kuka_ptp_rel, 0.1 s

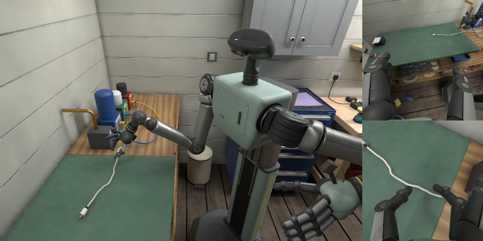R joints 13 -9 25 118 -20 -89 78, 597 -338 103, 63 -5 -77, 4 -99 10, 44, tips 0 -32 145, 23 103 129, 0 30 147, -23 102 129. L joints 104 132 -65 129 -63 46 160, 322 443 399, 70 -51 -50, -64 -75 -14, 126, tips 0 76 145, 23 -74 147, 0 -74 147, -23 -74 147. Torso joints 792. Base. Camera 704 629 840, -40 -76 -51, -89 46 1

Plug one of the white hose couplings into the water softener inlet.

R: PTP_REL {A1 0.64, A2 -0.11, A3 -2.06, A4 -1.67, A5 -0.07, A6 0.81, A7 -0.01}
R: GRIP(43.9)
